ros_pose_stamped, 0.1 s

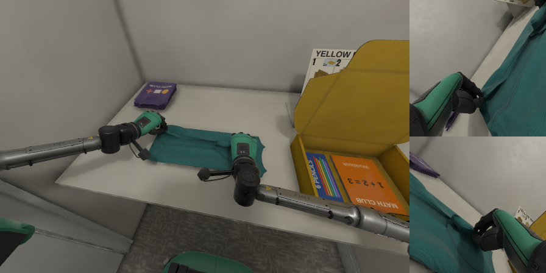R 503 -13 42, 58 -1 -81, 81 8 58, 0, tips 17 43 122, 21 58 126, 4 55 125, -13 51 122, -28 53 110. L 549 288 36, 52 1 -85, -77 43 -47, 0, tips 16 -43 123, 21 -56 127, 4 -50 124, -12 -47 122, -27 -49 109. Base. Head 11 39. Camera 149 17 470, 66 15 -74, 20 -98 -3
right_pose: {position: {x: 0.5032, y: -0.0134, z: 0.0419}, orientation: {x: 0.646, y: 0.699, z: 0.204, w: 0.226}}
right_gripper: {position: 0.0000}
right_thumb: {thumb_x: 0.0165, thumb_y: 0.0433, thumb_z: 0.1224}
right_index: {index_x: 0.0215, index_y: 0.0581, index_z: 0.1256}
right_middle: {middle_x: 0.0038, middle_y: 0.0549, middle_z: 0.1248}
right_ring: {ring_x: -0.0126, ring_y: 0.0506, ring_z: 0.1216}
right_little: {little_x: -0.0276, little_y: 0.0529, little_z: 0.1096}
left_pose: {position: {x: 0.5494, y: 0.2880, z: 0.0356}, orientation: {x: -0.513, y: 0.814, z: -0.142, w: 0.231}}
left_gripper: {position: 0.0000}
left_thumb: {thumb_x: 0.0164, thumb_y: -0.0429, thumb_z: 0.1234}
left_index: {index_x: 0.0208, index_y: -0.0556, index_z: 0.1269}
left_middle: {middle_x: 0.0037, middle_y: -0.0500, middle_z: 0.1241}
left_ring: {ring_x: -0.0123, ring_y: -0.0467, ring_z: 0.1216}
left_little: {little_x: -0.0274, little_y: -0.0486, little_z: 0.1092}
base: {forward: 0.0000, left: 0.0000, turn_left: 0.000}
head: {pan: 0.200, tilt: 0.679}

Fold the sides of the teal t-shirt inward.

right_pose: {position: {x: 0.4977, y: -0.0135, z: 0.0406}, orientation: {x: 0.644, y: 0.698, z: 0.207, w: 0.233}}
right_thumb: {thumb_x: 0.0166, thumb_y: 0.0551, thumb_z: 0.1175}
right_index: {index_x: 0.0205, index_y: 0.0470, index_z: 0.1215}
right_middle: {middle_x: 0.0045, middle_y: 0.0519, middle_z: 0.1232}
right_ring: {ring_x: -0.0126, ring_y: 0.0512, ring_z: 0.1216}
right_little: {little_x: -0.0275, little_y: 0.0538, little_z: 0.1096}
left_pose: {position: {x: 0.5444, y: 0.2875, z: 0.0346}, orientation: {x: -0.515, y: 0.811, z: -0.148, w: 0.236}}
left_thumb: {thumb_x: 0.0174, thumb_y: -0.0588, thumb_z: 0.1168}
left_index: {index_x: 0.0198, index_y: -0.0412, index_z: 0.1216}
left_middle: {middle_x: 0.0043, middle_y: -0.0481, middle_z: 0.1227}
left_little: {little_x: -0.0273, little_y: -0.0486, little_z: 0.1093}
